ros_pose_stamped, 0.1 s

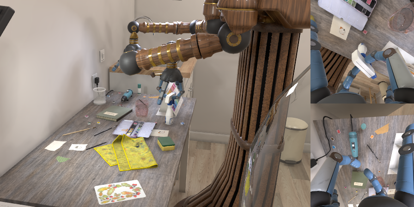R 561 -661 214, 0 0 -100, -55 84 0, 21, tips 0 -20 163, 144 0 160, 0 20 163, -146 0 157. L 311 -254 155, 0 0 -100, 91 -41 -1, 22, tips 0 23 163, 146 0 157, 0 -19 164, -146 0 158. Base. Camera 342 1567 749, 3 -95 -33, -100 -4 3
right_pose: {position: {x: 0.5607, y: -0.6606, z: 0.2140}, orientation: {x: 0.285, y: -0.958, z: -0.001, w: 0.002}}
right_gripper: {position: 0.0205}
right_thumb: {thumb_x: 0.0000, thumb_y: -0.0202, thumb_z: 0.1626}
right_index: {index_x: 0.1435, index_y: 0.0000, index_z: 0.1598}
right_middle: {middle_x: -0.0001, middle_y: 0.0200, middle_z: 0.1628}
right_ring: {ring_x: -0.1459, ring_y: 0.0000, ring_z: 0.1575}
left_pose: {position: {x: 0.3107, y: -0.2538, z: 0.1551}, orientation: {x: -0.841, y: -0.541, z: 0.002, w: 0.002}}
left_gripper: {position: 0.0224}
left_thumb: {thumb_x: 0.0000, thumb_y: 0.0234, thumb_z: 0.1633}
left_index: {index_x: 0.1459, index_y: 0.0000, index_z: 0.1574}
left_middle: {middle_x: 0.0003, middle_y: -0.0186, middle_z: 0.1637}
left_ring: {ring_x: -0.1459, ring_y: 0.0000, ring_z: 0.1577}
base: {forward: 0.0000, left: 0.0000, turn_left: 0.000}

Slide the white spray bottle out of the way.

right_pose: {position: {x: 0.5609, y: -0.6604, z: 0.2140}, orientation: {x: 0.285, y: -0.958, z: -0.001, w: 0.001}}
right_thumb: {thumb_x: 0.0000, thumb_y: -0.0199, thumb_z: 0.1619}
right_index: {index_x: 0.1474, index_y: 0.0000, index_z: 0.1559}
right_middle: {middle_x: -0.0001, middle_y: 0.0198, middle_z: 0.1624}
right_ring: {ring_x: -0.1464, ring_y: 0.0000, ring_z: 0.1575}
left_gripper: {position: 0.0057}
left_thumb: {thumb_x: 0.0000, thumb_y: 0.0219, thumb_z: 0.1625}
left_index: {index_x: 0.1453, index_y: 0.0000, index_z: 0.1575}
left_middle: {middle_x: 0.0003, middle_y: -0.0151, middle_z: 0.1619}
left_ring: {ring_x: -0.1452, ring_y: 0.0000, ring_z: 0.1587}
base: {forward: 0.0000, left: 0.0001, turn_left: 0.000}
